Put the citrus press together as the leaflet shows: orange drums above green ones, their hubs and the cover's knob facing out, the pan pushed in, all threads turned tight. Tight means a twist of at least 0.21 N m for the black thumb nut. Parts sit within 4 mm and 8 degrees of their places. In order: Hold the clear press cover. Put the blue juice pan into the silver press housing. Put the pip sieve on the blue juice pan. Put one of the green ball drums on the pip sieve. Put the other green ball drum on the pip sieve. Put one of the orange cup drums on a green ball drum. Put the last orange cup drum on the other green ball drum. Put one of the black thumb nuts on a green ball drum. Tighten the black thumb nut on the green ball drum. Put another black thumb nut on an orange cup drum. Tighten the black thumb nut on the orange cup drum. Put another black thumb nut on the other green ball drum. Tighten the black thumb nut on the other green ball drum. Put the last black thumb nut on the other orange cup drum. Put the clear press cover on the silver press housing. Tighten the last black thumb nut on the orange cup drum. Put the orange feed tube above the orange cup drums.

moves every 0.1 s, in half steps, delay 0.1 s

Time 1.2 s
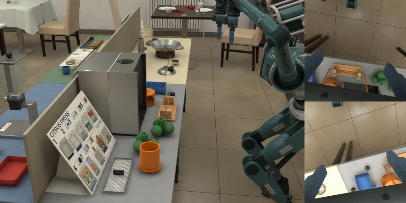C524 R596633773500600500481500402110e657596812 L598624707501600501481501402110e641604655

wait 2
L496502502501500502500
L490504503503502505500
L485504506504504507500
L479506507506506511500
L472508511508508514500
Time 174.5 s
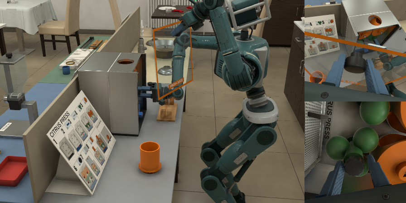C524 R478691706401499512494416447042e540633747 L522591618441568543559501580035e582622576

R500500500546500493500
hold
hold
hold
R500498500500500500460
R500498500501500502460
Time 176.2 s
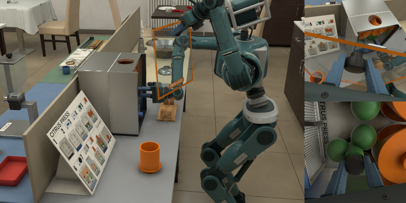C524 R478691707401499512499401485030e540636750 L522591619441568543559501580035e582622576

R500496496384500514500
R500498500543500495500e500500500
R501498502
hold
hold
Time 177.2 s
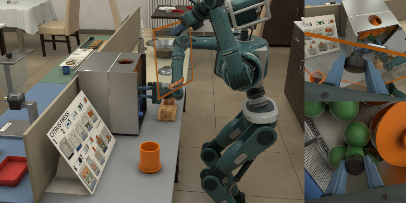C524 R478691706401500513503402521030e540636750 L522591618441568543559501580035e582622576

hold
hold
R501498502496500502521
hold
hold
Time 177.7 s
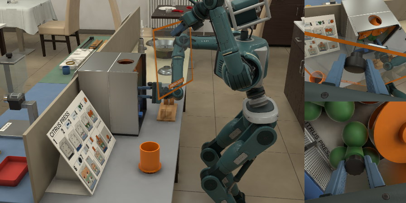C524 R478691707401499513504403525037e540636750 L522591618441568543559501580035e582622576

hold
hold
hold
R514500497e502494495
R538500495502500499500e503488489
R551500493
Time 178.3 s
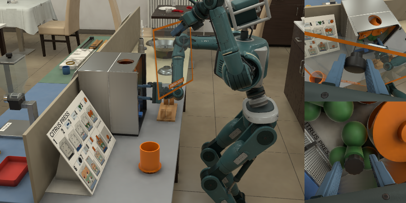C524 R479691706401499512504404526051e540636750 L522591619441568543559501580035e582622576

R547500495503500501500
R532500496503500501500
R515500499
hold
R500500500
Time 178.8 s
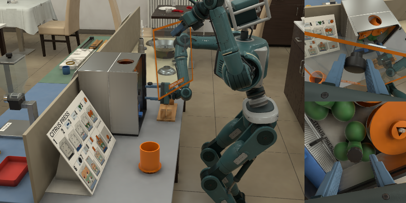C524 R489691705401499512504403524051e540634748 L522591618441568543559501580035e582622576

hold
R506502503
R516504512
R525508532503498496500
R532512558506498485500
R531514581511500474500
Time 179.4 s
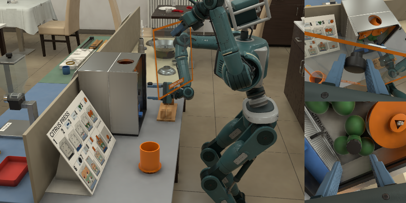C524 R493693710401502511501403523051e540634750 L522591618441568543559501580035e582622576

R523514592514500463500
R517514600516496455500
R509512603516494455500e531420597
R504510603515494453500e543432611
R501508602513492454500e555458634
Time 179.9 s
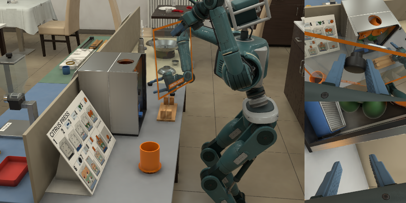C524 R497696736407536511465407509051e543618772 L522591619441568543559501580035e582622576

R498510604513490454500e568476645
R494510601513488454500e575492632
R491510601512486455500e577498611
R491512601509484454500e570500582
R490514599509484454500e559502561
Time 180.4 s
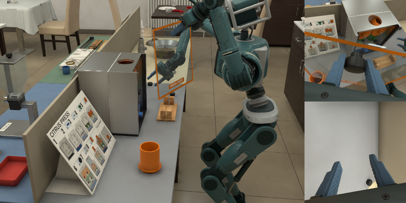C524 R496699764430571509428431493051e562612807 L522591618441568543559501580035e582622576

R491514596508482457500e541500537
R492516593506482458500e524504523
R493516591505482459500e515530528
R495520587503480460500e507558533
R497528593504480457500e497572527
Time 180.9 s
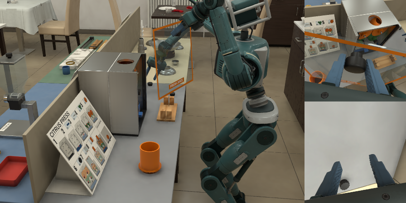C524 R493703790462592505409464477051e572615818 L522591618441568543559501580035e582622576

R498532597501478456500e483578514
R500536596500478459500e472574499
R501540593499482464500e466558484
R500540580499488478500
R499534560
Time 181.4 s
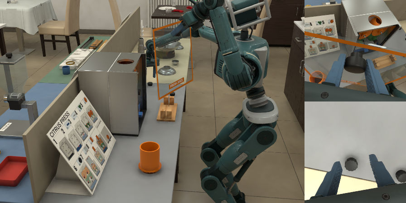C524 R493712814498600500408498461051e567634821 L522591618441568543559501580035e582622576

R499526539502498499500
R499518523
hold
hold
hold
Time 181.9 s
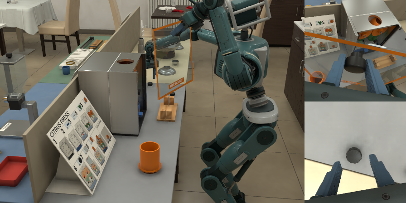C524 R493718821499600500409499459051e565639819 L522591618441568543559501580035e582622576

hold
R501510502
R503520501
R503528501497502499500
R503532501
R503530501
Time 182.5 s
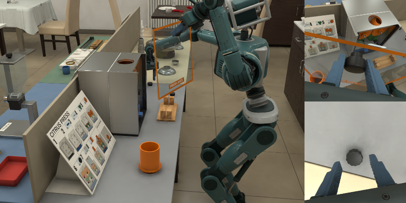C524 R493721822499600500408499460051e564641819 L522591618441568543559501580035e582622576

R500524500
R500516500
R500512500
hold
R500502500
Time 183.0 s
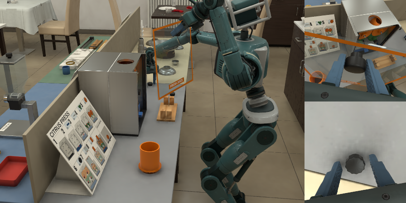C524 R493727822500600499408499460051e563644818 L522591618441568543559501580035e582622576

hold
hold
R500500500500500500460
R500500500500500500460
R500500500500500500460
R500500500500500500460
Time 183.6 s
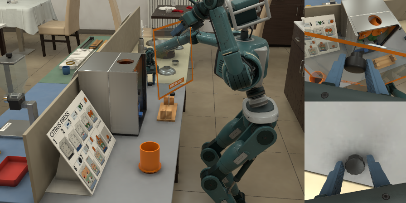C524 R493728822500600499408499460038e563644818 L522591618441568543559501580035e582622576

R500500500500500500467
hold
R503494494
R506482481501498502500
R507466462501496511500
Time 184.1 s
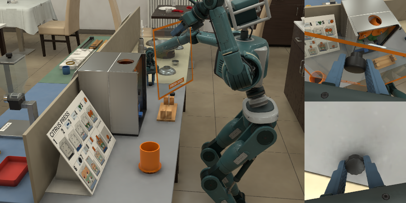C524 R493727820499600499408499460031e564644818 L522591619441568543559501580035e582622576

R509454438504492523500
R516448421505490529500
R516446409505488534500e552472533
R514446405504488537500
R514446401507488537500
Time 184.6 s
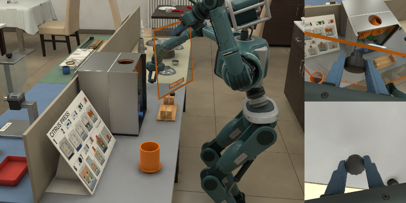C524 R497714801475597503415480452031e575634826 L522591618441568543559501580035e582622576

R514448401509488536500
R513450399510488538500
R511450400510488538500
R510450401511490537500
R508450402511490537500e456488470
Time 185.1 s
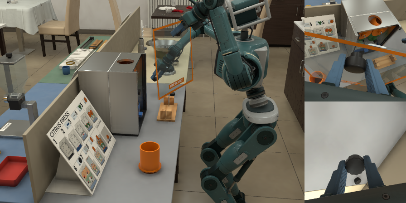C524 R501700775442581507432457440031e578630828 L522591619441568543559501580035e582622576

R504450400511490537500e441486455
R501450399513492536500
R500452400515492535500
R496450397516492537500e419482407
R493450396516494537500e421480390
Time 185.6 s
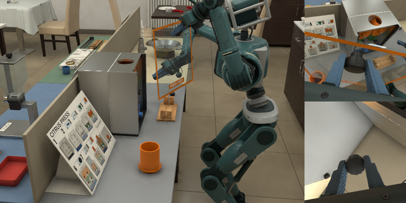C524 R501686747418556509455446429031e561628814 L522591619441568543559501581035e582622576

R486450400516496537500e432486385
R482450400516496537500e443490381
R475450400516496537500e459472367
R468452404518496536500e478450357
R461454412517496534500e498444360
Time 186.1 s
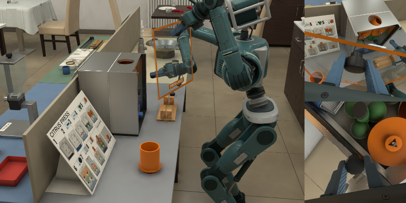C524 R496673720403523512477445419031e544622781 L522591619441568543559501581035e582622576

R460460431514498529500e509456383
R464470451512500521500e508480420
R474484473507500512500e504496461
R484492491504498507500
R495496498
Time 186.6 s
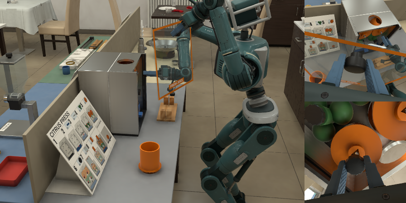C524 R487665705401500512489451414031e545614755 L522591618441568543559501580035e582622576

hold
hold
hold
R498500501
R494500501
R489500501
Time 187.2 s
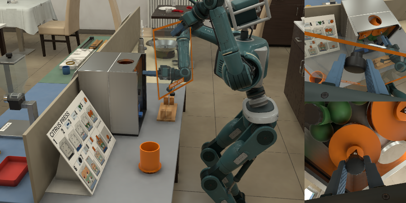C524 R487664705401500511490451413031e545613755 L522591618441568543559501580035e582622576

R488500502
R488500502
R489500501
R489500501
R489500501
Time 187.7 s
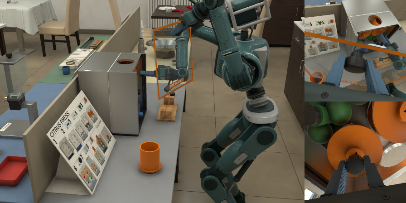C524 R483665706401500511490451413031e544614755 L522591618441568543559501580035e582622576

R491498500
R492498502
R492498502
R492498502
R489500501
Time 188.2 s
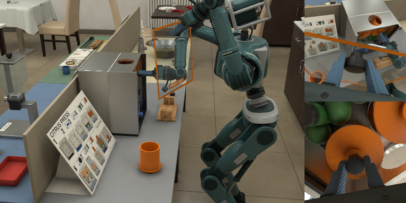C524 R481664706401500512490451413031e544614755 L522591618441568543559501580035e582622576

R490500503
R492500502
R494500501
R500500500
hold
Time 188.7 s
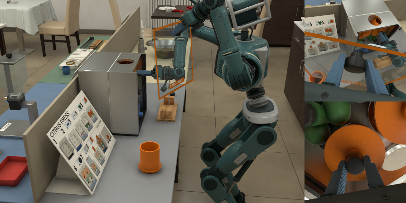C524 R479664706401500512490451413031e544615756 L523591618441568543559501580035e582622576

hold
hold
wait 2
R498500501455500506500
R496500500413500512500e486534528
R496500500398500513500e493520516
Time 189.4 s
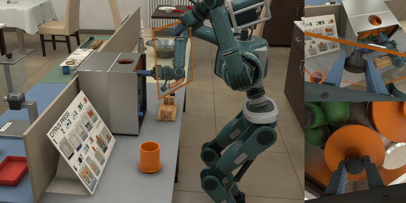C524 R479664706401500512491440420031e543616757 L522591618441568543559501580035e582622576

R496500500395500512500e497508504
R496500500395500512500e499504503
R496500500395500512500e499502503
R496500500395500512500e499500503
R496500500395500512500e499500503
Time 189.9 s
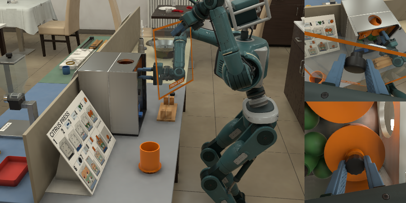C524 R479664706401499512501400504031e542619760 L522591619441568543559501580035e582622576

R496498500395500512500e499502503
R496498500395498512500e500500504
R496498500395498512500e501498502
R496498500395498512500e501498502
R496498500395498512500e499502503
